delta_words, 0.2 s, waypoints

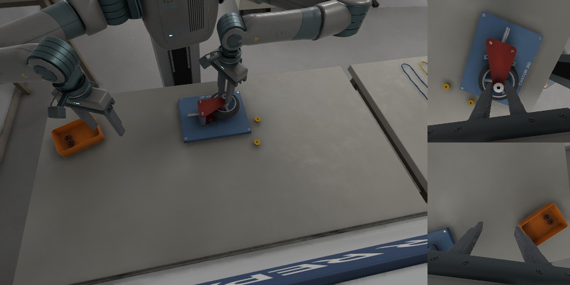R -314 579 352, 0 100 0, -97 1 24, 80. L 56 626 525, 0 100 0, -63 0 78, 30. Base. Camera 1508, 2 88 47, 100 -2 0

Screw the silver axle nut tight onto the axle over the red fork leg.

R right 0 tipaway 0 L near 1 cw 4 open 7 B500500500
